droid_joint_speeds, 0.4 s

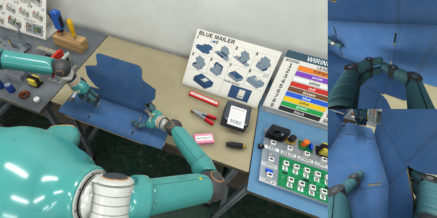R joints 45 57 -56 97 119 -23 3, 493 -86 834, 33 84 -44, 92 -18 34, 82, tips 0 -51 146, 12 48 147, -12 47 147. L joints 76 65 -76 113 83 -56 -23, 445 131 864, 12 -35 -93, -2 94 -35, 0, tips 0 4 136, 12 -6 140, -12 -6 140. Torso joints 473. Base. Camera -74 -380 1734, 57 17 -80, 36 -93 5

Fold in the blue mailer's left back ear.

[0.00, -0.01, -0.04, -0.01, -0.05, 0.03, 0.00, 0.36, 0.000, 0.000, 0.000, 0.000, 0.000, 0.000, 0.000, 0.004, -0.002, -0.06, 0.06, 0.03, -0.01, 0.08, 0.07, -0.09, 0.73, 0.000, 0.064, 0.025, 0.000, -0.053, 0.019, 0.000, -0.053, 0.019, 0.000, 0.000, 0.000, 0.000]
